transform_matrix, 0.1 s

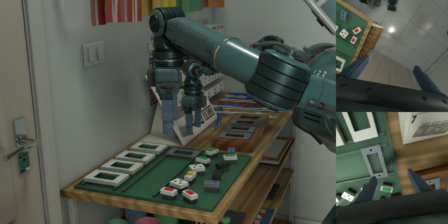R 438 -420 919, -1 1 -100, -31 -95 0, 76. L 462 207 1122, 0 0 -100, 0 100 0, 110. Base. Camera 373 1166 1396, 9 -96 -26, -100 -9 -3
right matrix: 0.952 -0.306 -0.007 0.438 -0.306 -0.952 0.006 -0.420 -0.008 -0.004 -1.000 0.919; gripper: 0.076
left matrix: -1.000 -0.001 0.000 0.462 -0.001 1.000 0.001 0.207 0.000 0.001 -1.000 1.122; gripper: 0.110
base: 0.000 0.000 0.000

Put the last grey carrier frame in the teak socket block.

right matrix: 0.950 -0.312 -0.002 0.463 -0.312 -0.950 0.011 -0.387 -0.005 -0.010 -1.000 0.911
left matrix: -1.000 -0.001 0.000 0.462 -0.001 1.000 0.000 0.207 0.000 0.000 -1.000 1.122
